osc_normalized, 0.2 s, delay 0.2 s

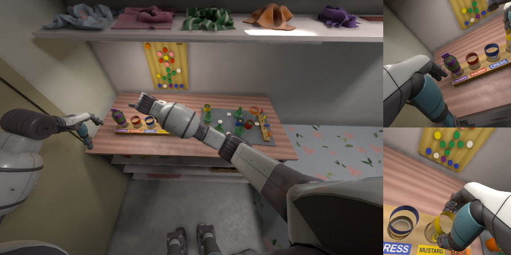R 695 92 125, 0 0 -100, 88 -47 0, 50, tips 21 20 153, 34 91 154, 9 91 155. L 551 415 220, 0 0 -100, -100 0 0, 119, tips 21 14 152, 34 -130 154, 9 -130 154. Base. Head -8 53. Camera 122 -11 745, 60 -9 -80, -15 -99 0

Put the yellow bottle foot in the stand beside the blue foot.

[-0.001, 0.000, -0.069, 0.000, 0.000, 0.000, 0.39, 0.000, 0.000, 0.000, 0.002, 0.006, 0.003, 0.002, 0.008, 0.003, 0.000, 0.000, 0.000, 0.000, 0.000, 0.000, -1.00, 0.000, 0.000, 0.000, 0.000, 0.000, 0.000, 0.000, 0.000, 0.000, 0.000, 0.000, 0.000, 0.000, 0.000]
